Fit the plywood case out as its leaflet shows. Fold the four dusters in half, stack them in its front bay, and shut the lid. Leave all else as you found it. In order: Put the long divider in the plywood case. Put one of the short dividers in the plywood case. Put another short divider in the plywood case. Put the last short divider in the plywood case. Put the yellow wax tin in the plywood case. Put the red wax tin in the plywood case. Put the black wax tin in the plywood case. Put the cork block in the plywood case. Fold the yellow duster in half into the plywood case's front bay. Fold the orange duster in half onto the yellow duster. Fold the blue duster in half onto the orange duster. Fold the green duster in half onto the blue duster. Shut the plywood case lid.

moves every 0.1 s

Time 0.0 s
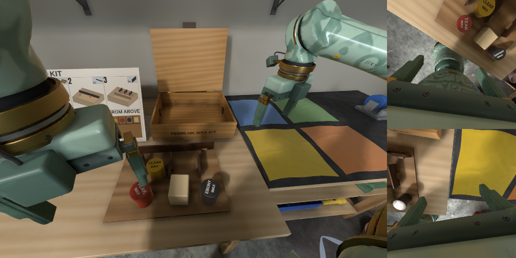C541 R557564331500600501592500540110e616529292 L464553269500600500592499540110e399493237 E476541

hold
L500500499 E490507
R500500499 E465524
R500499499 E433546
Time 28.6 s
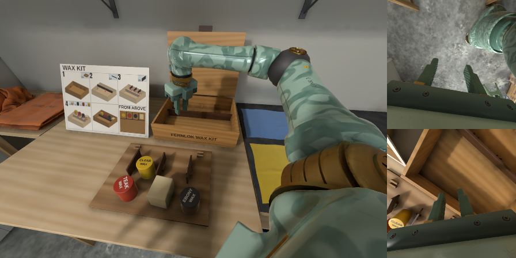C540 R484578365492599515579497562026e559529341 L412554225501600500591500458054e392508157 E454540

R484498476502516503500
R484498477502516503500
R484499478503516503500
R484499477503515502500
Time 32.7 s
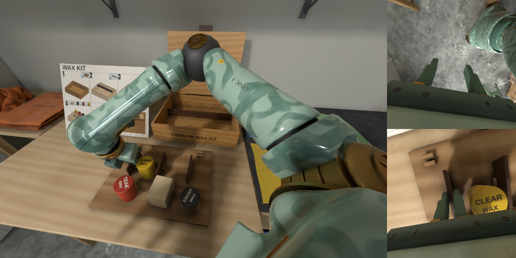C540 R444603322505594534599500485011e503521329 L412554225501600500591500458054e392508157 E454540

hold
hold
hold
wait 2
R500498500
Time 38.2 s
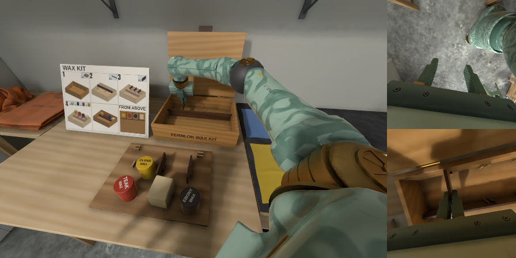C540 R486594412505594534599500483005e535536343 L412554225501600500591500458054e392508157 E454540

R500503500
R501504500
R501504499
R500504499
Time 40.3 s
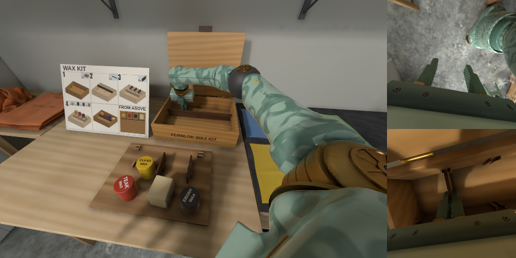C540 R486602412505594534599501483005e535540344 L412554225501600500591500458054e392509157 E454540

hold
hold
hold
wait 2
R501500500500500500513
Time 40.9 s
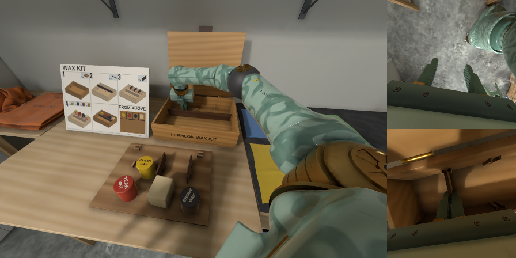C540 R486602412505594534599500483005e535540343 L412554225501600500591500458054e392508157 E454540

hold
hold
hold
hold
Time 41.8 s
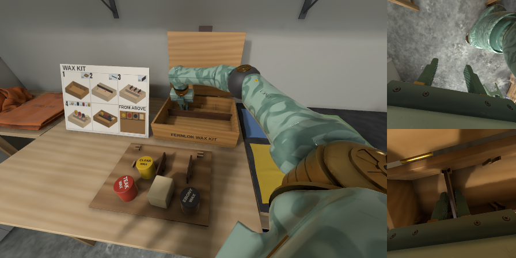C540 R486602412505594534599500483018e535540343 L412554225501600500591500458054e392508157 E454540

R500490498
R500481497
R499473495
R498469488499500500500
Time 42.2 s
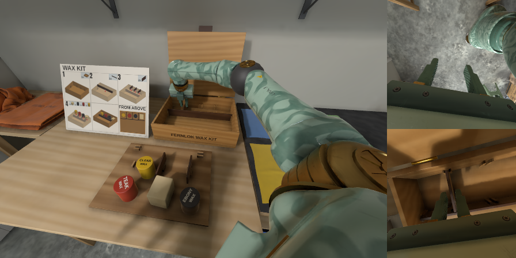C540 R486595411505594534599500483018e536537343 L412554225501600500591500458054e392508157 E454540

R497469480498500500500
R496472473497499500500
R495477468496499500500
R495485463495500501500
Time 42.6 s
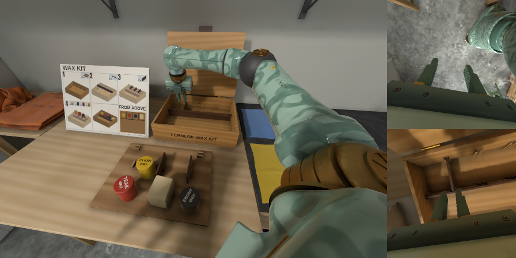C540 R484583400505595530599500485018e542530343 L412554225501600500591500458054e392508157 E454540

R494493460495500501500
R494497459495500500500e508490498
R493499459495500500500e505490498
R493500459495500500500
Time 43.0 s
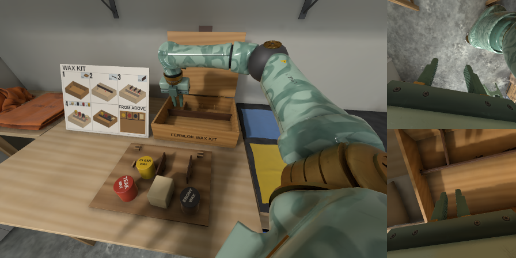C540 R481581383504597525599500485018e546526342 L412554225501600500591500458054e392508157 E454540

R493501459495500501500
R494500459495500501500
R494500458495500500500
R493500458495500500500
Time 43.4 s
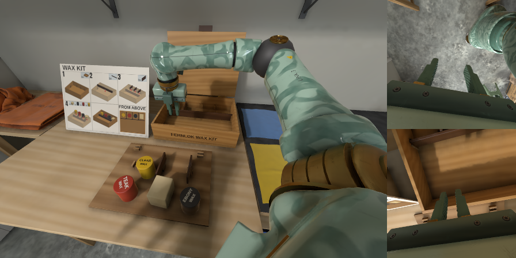C540 R478581365503598518599500485018e548523341 L412554225501600500591500458054e392508157 E454540

R493500459496500501500
R493500459496500501500
R493501459495499500500
R493502459495500500500
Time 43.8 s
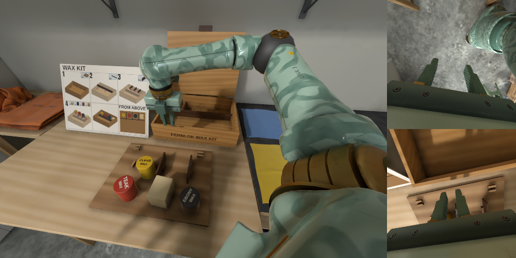C540 R474581347502599513599500486018e546520340 L412554225501600500591500458054e392508157 E454540

R493505460496500501500
R494511462497500501500
R494516465
R495517470
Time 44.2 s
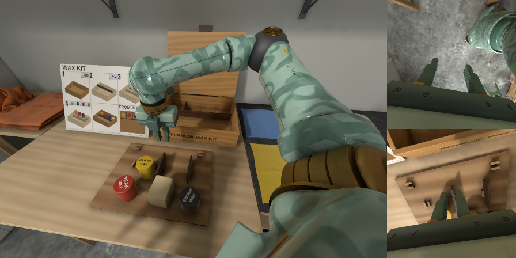C540 R471586331501600509599500485018e541520340 L412554225501600500591500458054e392508157 E454540

R496516475
R498512482
R499507490
R500503495
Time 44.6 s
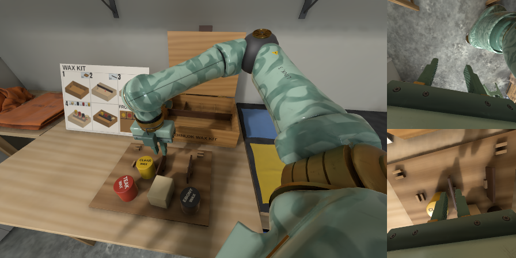C540 R470591323501600509599500485018e537520340 L412554225501600500591500458054e392508157 E454540

hold
hold
hold
R500502500
R500504500
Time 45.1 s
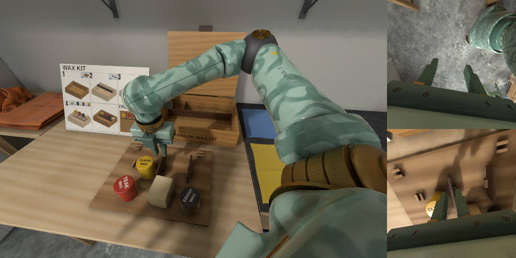C540 R470592322501600509599500485018e536521340 L412554225501600500591500458054e392508157 E454540

R500508500
R500512500
R500514500
R500515500
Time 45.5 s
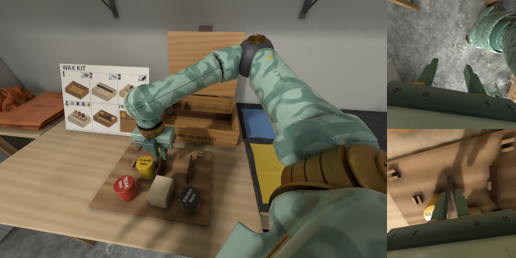C540 R469597323501600509599500485018e535524341 L412554225501600500591500458054e392508157 E454540

R500514500
R500513500500500500500
R501509501
R501506501
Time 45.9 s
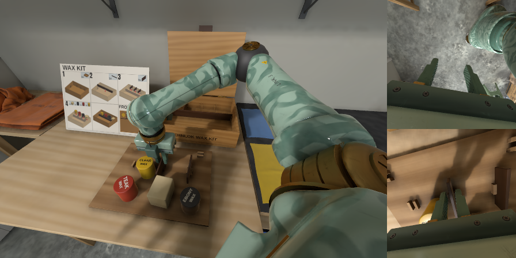C540 R469603323501600509599500485018e534527342 L412554225501600500591500458054e392508157 E454540

hold
hold
R500499499500500500493
hold
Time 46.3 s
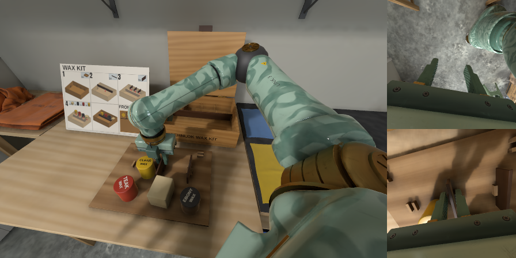C540 R469603323501600509599500485010e534527342 L412554225501600500591500458054e392508157 E454540

hold
hold
R500500500500500500489
hold
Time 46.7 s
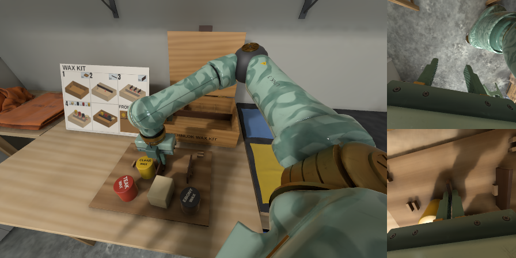C540 R469603323501600509599500485005e534527342 L412554225501600500591500458054e392508157 E454540

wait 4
R501498500
R501495500
R500491499
R500487499
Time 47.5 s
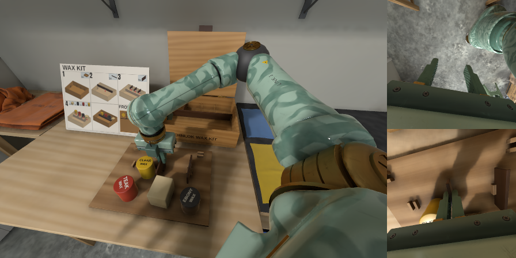C540 R469601323501600508599500485005e535526341 L412554225501600500591500458054e392508157 E454540

R500482500
R501478501
R503474503
R507472506
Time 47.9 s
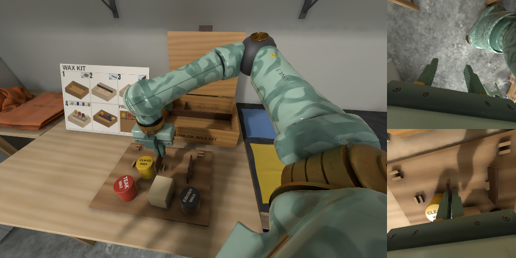C540 R470592324501600508599500485005e537521340 L412554225501600500591500458054e392508157 E454540

R513475513500501500500
R519479519
R522483523500501499500
R522487524
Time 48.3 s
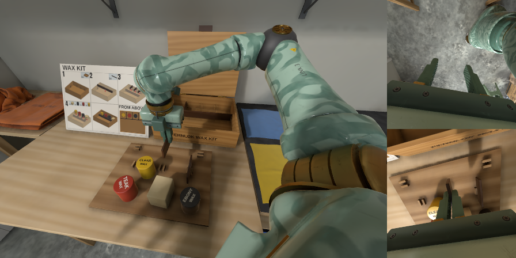C540 R477583331501600508599500484005e548519340 L412554225501600500591500458054e392508157 E454540

R522491526
R522494527
R522497529501501500500
R521499529
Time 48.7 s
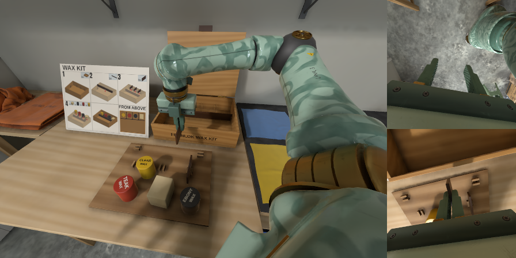C540 R487580343501600508599500483005e559522339 L412554225501600500591500458054e392508157 E454540

R521500529
R521500529
R521500529
R521499529
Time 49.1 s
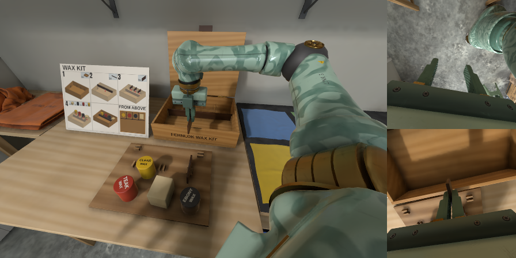C540 R496580356501600508599500483005e567526338 L412554225501600500591500458054e392508157 E454540

R521499529
R521500529
R521500529
R522499529
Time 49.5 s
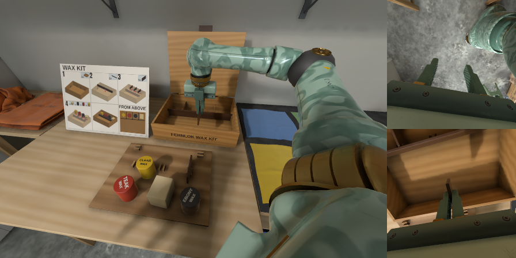C540 R506580369502600508599500483005e572530337 L412554225501600500591500458054e392508157 E454540

R521499528
R521500528
R521500529
R521499529
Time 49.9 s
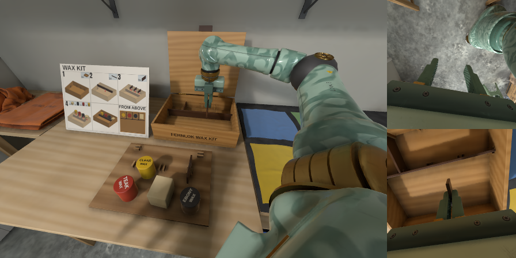C540 R515580382502600508599500483005e574532336 L412554225501600500591500458054e392508157 E454540

R521499529
R521500529
R520502530e494498503
R517504530
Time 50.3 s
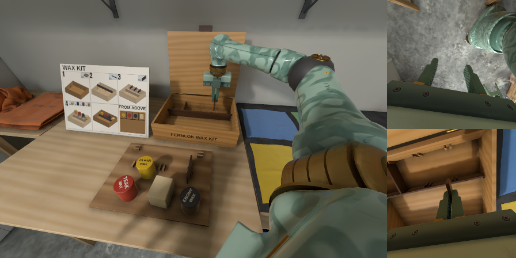C540 R524581395502600508599500483005e573532337 L412554225501600500591500458054e392508157 E454540

R512507530
R508512527
R505515522
R502515516
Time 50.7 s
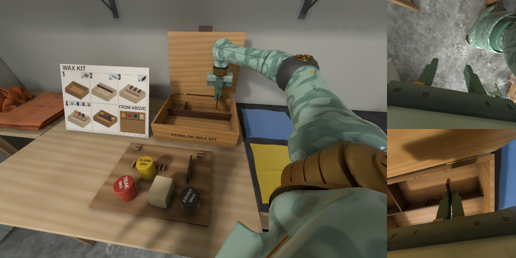C540 R529586406502600508599500483005e566533340 L412554225501600500591500458054e392508157 E454540

R501514509
R500513503500500500500
R500509501
R500505501
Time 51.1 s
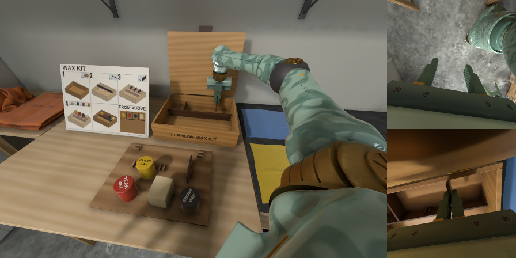C540 R529591409502600508599500483005e563535341 L412554225501600500591500458054e392508157 E454540

R500502500
R500500499
hold
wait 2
R500500500
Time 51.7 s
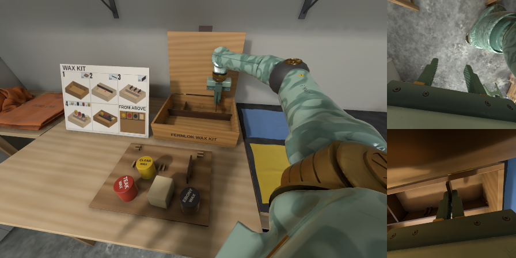C540 R529592409502600508599500483005e563536341 L412554225501600500591500458054e392508157 E454540

R499501501
R499502501
R500503500
R501503499
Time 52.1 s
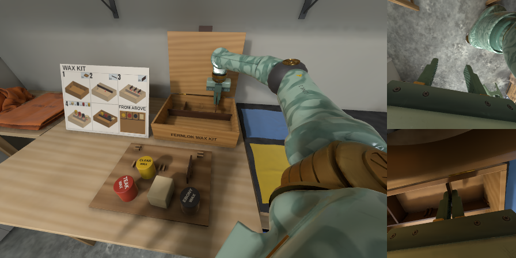C540 R529593410502600508599500483005e562536341 L412554225501600500591500458054e392508157 E454540

R501504499
R500504500
R500504500
R500504500
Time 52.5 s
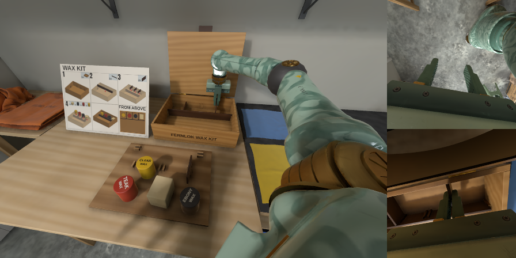C540 R529595410502600508599500483005e562537341 L412554225501600500591500458054e392508157 E454540

R501504499
R500503499
R500503500
R500504500
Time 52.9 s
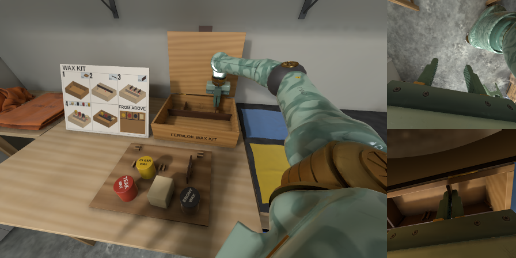C540 R529597410502600508599500483005e562538341 L412554225501600500591500458054e392508157 E454540

R501504500
R501504499
R500504499
R500504500
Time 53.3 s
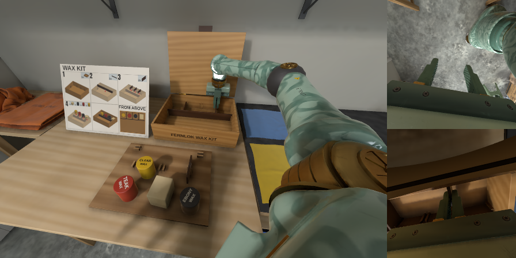C540 R529599410502600508599500483005e562538341 L412554225501600500591500458054e392508157 E454540

R500503500
R500504499
R500504499
R501504500
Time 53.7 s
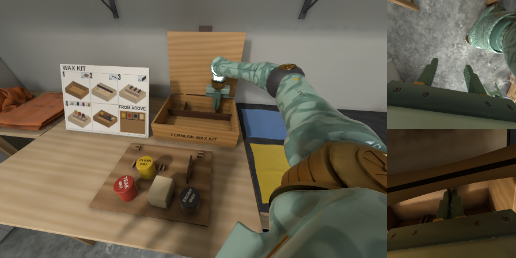C540 R529601410502600508599500483005e562539341 L412554225501600500591500458054e392508157 E454540

R500504500
R500504500
R500503500
R501503499
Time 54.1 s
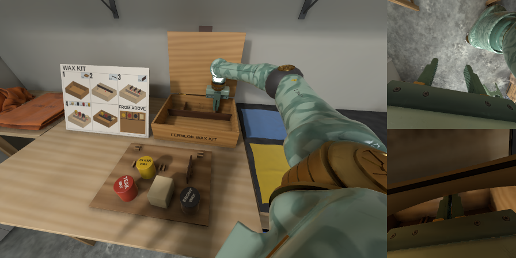C540 R529603410502600508599500483005e562540342 L412554225501600500591500458054e392508157 E454540

R501504499
R500500500
hold
hold
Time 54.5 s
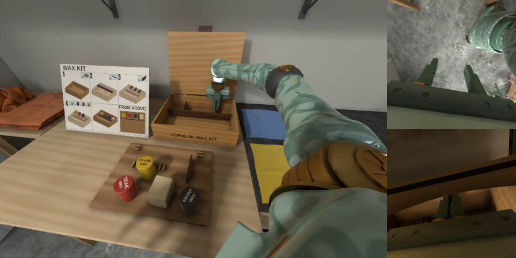C540 R528603410502600508599500483005e562540342 L412554225501600500591500458054e392508157 E454540

hold
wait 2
R501500500500500500514
hold
hold
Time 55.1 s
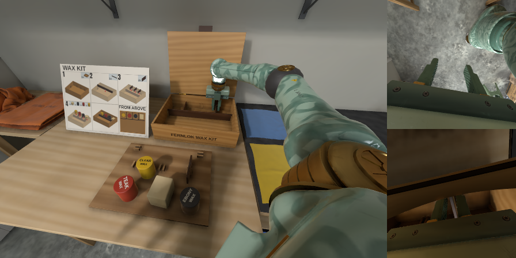C540 R529603410502600508599500483019e562540341 L412554225501600500591500458054e392508157 E454540

R500499499
hold
hold
hold
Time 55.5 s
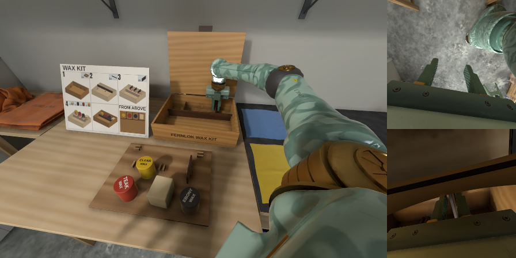C540 R529603410502600508599500483019e562540341 L412554225501600500591500458054e392508157 E454540

R500495499
R500489499
R500480498
R499473496
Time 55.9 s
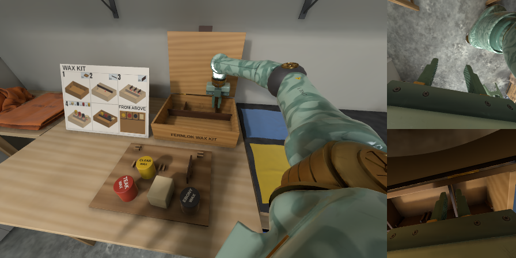C540 R528596409502600509599500483019e563538341 L412554225501600500591500458054e392508157 E454540

R495471487501499500500
R491472478502499500500
R489475471502499500500
R487479467501499500500
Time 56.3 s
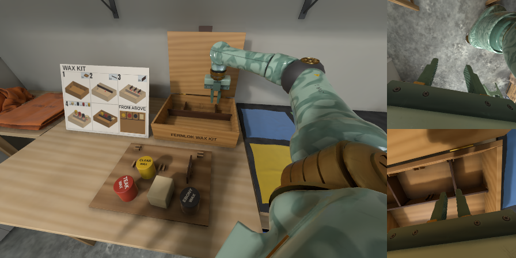C540 R524585399501599511599500485019e570535339 L412554225501600500591500458054e392508157 E454540

R486485464501499500500
R486490463500499500500
R486494462
R485498460
